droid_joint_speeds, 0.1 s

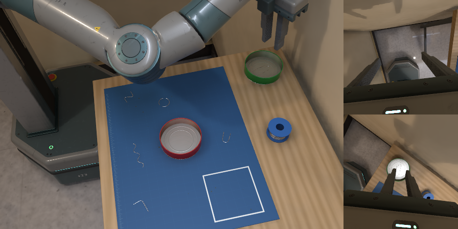R joints 70 47 -49 79 69 -105 -4, 709 -431 111, 12 3 -99, 46 -89 3, 29. L joints 97 6 -79 77 -86 103 -109, 638 -45 210, 0 0 -100, 0 -100 0, 128. Torso joints 627. Camera 385 -1010 734, 5 56 -83, 98 -19 -7

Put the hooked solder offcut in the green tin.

[0.01, 0.01, -0.03, 0.00, 0.01, 0.01, 0.01, 0.77, 0.00, 0.00, 0.00, 0.00, 0.00, 0.00, 0.00, 0.00, 0.000]
